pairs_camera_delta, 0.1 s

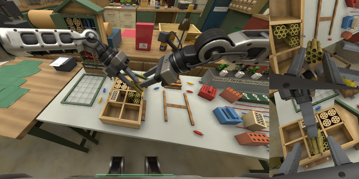R 40 -40 354, -67 29 68, 32 -71 62, 52. L -10 -33 389, 67 64 38, 67 -30 -68, 35. Base. Head 0 49. Camera 444, 0 -66 -75

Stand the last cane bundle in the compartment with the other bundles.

R: position x=+3 y=+1 z=+0 rotation rx=+0.0 ry=+0.0 rz=+0.1 | L: position x=+0 y=+1 z=+0 rotation rx=+0.3 ry=-0.9 rz=+0.1 grip=-6 | base forward=+0 left=+0 turn_left=+0.0 | head pan=+0.0 tilt=-0.1
